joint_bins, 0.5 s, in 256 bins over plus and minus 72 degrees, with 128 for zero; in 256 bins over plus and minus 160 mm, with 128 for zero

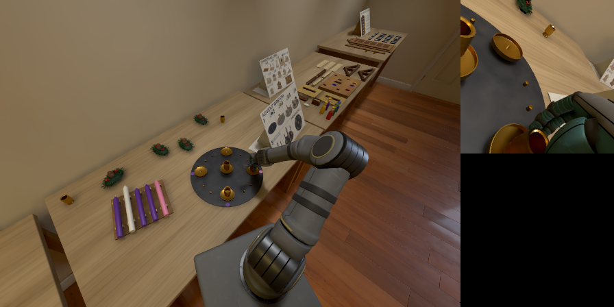R joints 67 46 43 116 58 -17 -89, 477 -184 61, -1 1 -100, 96 -29 -1, 38, tips 13 14 105, 18 64 105, 3 65 105. Torso joints 594. Base. Head -22 48. Camera 12 128 765, 62 -25 -74, -37 -93 0

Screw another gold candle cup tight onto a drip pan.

106 143 99 80 76 219 100 119 128 128 128 128 128 128 128 128 128 128 128 128 128 128 128
